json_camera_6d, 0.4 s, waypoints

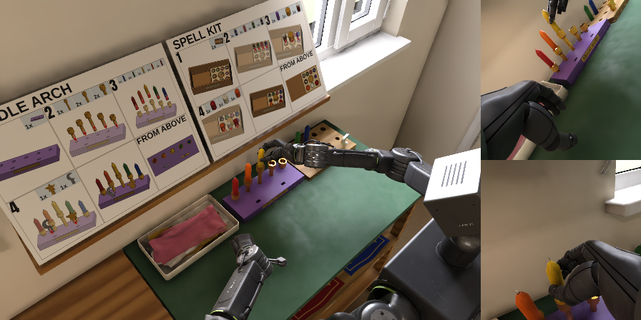R 72 -11 1297, -80 44 41, -5 -73 68, 15, tips 12 27 104, 20 53 105, 6 54 105, -8 36 47, -19 36 43. L 19 274 1157, -4 57 82, 23 81 -55, 38, tips 13 -14 105, 18 -64 105, 3 -64 105, -10 -65 102, -23 -67 92. Base. Camera 1091, 0 -70 -72
{"right": {"position": [0.072, -0.011, 1.297], "rotation": [-0.603, -0.525, -0.601, -0.049, -0.727, 0.684], "gripper": 0.015, "thumb": [0.012, 0.027, 0.104], "index": [0.020, 0.053, 0.105], "middle": [0.006, 0.054, 0.105], "ring": [-0.008, 0.036, 0.047], "little": [-0.019, 0.036, 0.043]}, "left": {"position": [0.019, 0.274, 1.157], "rotation": [0.973, -0.164, 0.162, 0.227, 0.807, -0.546], "gripper": 0.038, "thumb": [0.013, -0.014, 0.105], "index": [0.018, -0.064, 0.105], "middle": [0.003, -0.064, 0.105], "ring": [-0.010, -0.065, 0.102], "little": [-0.023, -0.067, 0.092]}, "base": [0.000, 0.000, 0.000]}

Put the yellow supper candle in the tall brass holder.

{"right": {"position": [0.072, -0.005, 1.303], "rotation": [-0.603, -0.525, -0.601, -0.049, -0.728, 0.684], "gripper": 0.000, "thumb": [0.014, 0.039, 0.100], "index": [0.019, 0.047, 0.103], "middle": [0.005, 0.048, 0.102], "ring": [-0.008, 0.036, 0.047], "little": [-0.018, 0.035, 0.043]}, "left": {"position": [0.019, 0.274, 1.157], "rotation": [0.973, -0.164, 0.162, 0.227, 0.807, -0.546], "gripper": 0.038, "thumb": [0.013, -0.014, 0.105], "index": [0.018, -0.063, 0.105], "middle": [0.003, -0.064, 0.105], "ring": [-0.010, -0.064, 0.102], "little": [-0.023, -0.067, 0.092]}, "base": [0.000, 0.000, 0.000]}
